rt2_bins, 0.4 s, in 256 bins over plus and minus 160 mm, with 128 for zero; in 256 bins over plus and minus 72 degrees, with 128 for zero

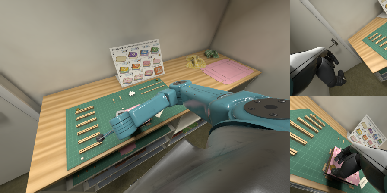R 392 -111 77, 0 0 -100, 93 -37 0, 25, tips 15 27 124, 24 67 126, 6 67 126. L 362 417 407, 0 0 -100, -100 0 0, 13, tips 17 -27 107, 17 -67 108, 6 -44 74. Base. Head -37 47. Camera 122 -48 571, 54 -41 -73, -60 -80 0

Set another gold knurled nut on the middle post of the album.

0 128 128 129 128 128 128 189 128 128 128 128 128 128 128 128 128 128 128 128 128 128 128 220 128 128 128 128 128 128 128 128 128 128 127 128 128 128
